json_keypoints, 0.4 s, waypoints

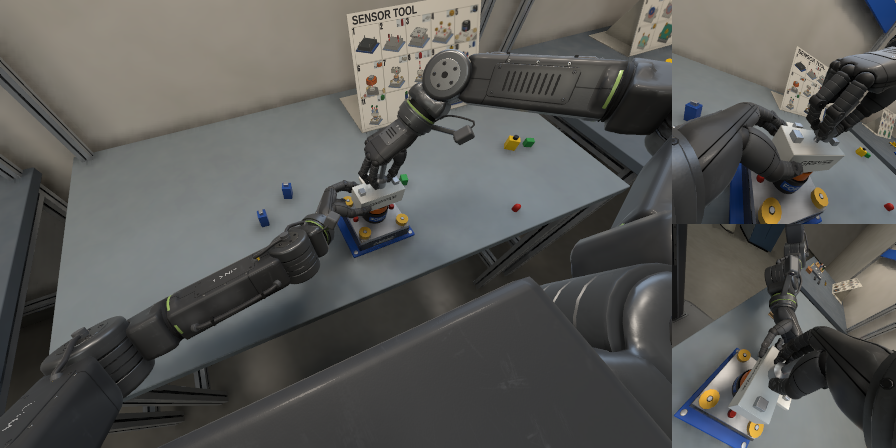R 425 -254 165, 0 -1 -100, 1 100 -1, 18, tips 13 24 105, 20 53 106, 5 55 105, -9 36 47, -18 35 42. L 428 -216 120, 0 -94 -34, -100 0 0, 40, tips 12 -13 105, 20 -65 105, 5 -65 105, -8 -34 50, -17 -33 46. Base. Head -23 57. Camera 118 -29 583, 50 -21 -84, -39 -92 0
{"right": {"points": [424.5, -253.8, 285.5, 424.6, -273.2, 165.6, 425.0, -235.7, 165.4], "thumb": [13.0, 23.6, 104.7], "index": [20.4, 52.8, 105.6], "middle": [5.0, 54.6, 104.5], "ring": [-8.8, 36.0, 47.2], "little": [-18.4, 35.2, 42.4]}, "left": {"points": [428.3, -102.9, 160.9, 398.3, -215.6, 119.8, 458.1, -215.7, 119.9], "thumb": [12.4, -12.7, 104.6], "index": [20.0, -65.0, 105.0], "middle": [4.5, -65.1, 104.9], "ring": [-7.9, -33.7, 50.3], "little": [-17.3, -33.4, 45.7]}, "base": [0.0, 0.0, 0.000], "head": [-0.399, 0.998]}

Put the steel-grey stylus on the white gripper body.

{"right": {"points": [424.7, -253.6, 279.8, 424.9, -265.5, 159.9, 425.1, -243.0, 159.8], "thumb": [14.5, 37.6, 100.7], "index": [18.8, 44.5, 102.8], "middle": [5.2, 48.0, 102.5], "ring": [-9.0, 36.2, 47.2], "little": [-17.9, 34.4, 43.0]}, "left": {"points": [427.8, -102.8, 161.0, 405.1, -215.5, 119.7, 450.4, -215.6, 119.9], "thumb": [15.6, -47.6, 92.9], "index": [18.1, -44.6, 100.1], "middle": [4.6, -45.6, 98.5], "ring": [-8.4, -34.2, 48.1], "little": [-17.6, -34.4, 42.8]}, "base": [0.0, -0.1, 0.000]}
